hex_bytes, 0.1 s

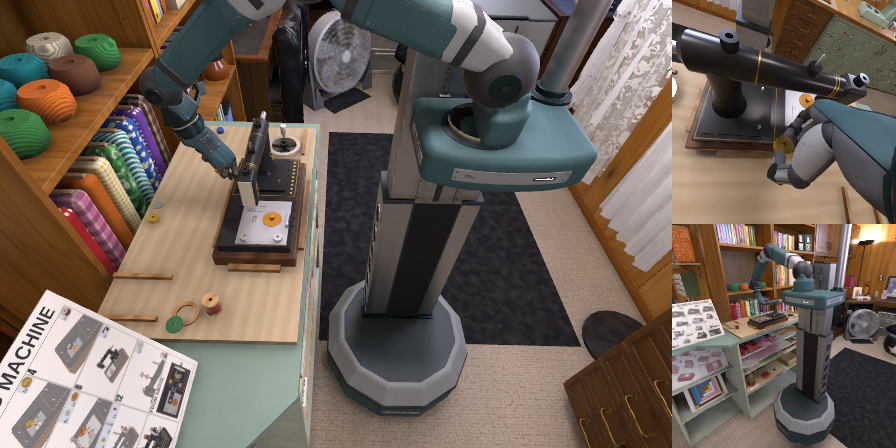R -265 592 683, -21 92 32, 81 35 -48, 13, tips 17 27 107, 17 65 108, 6 45 62. Base. Camera 1606, 2 75 66, 100 -2 0

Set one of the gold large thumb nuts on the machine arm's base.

8337F780279D82E7FDFFF800800800800800800800800800800800800
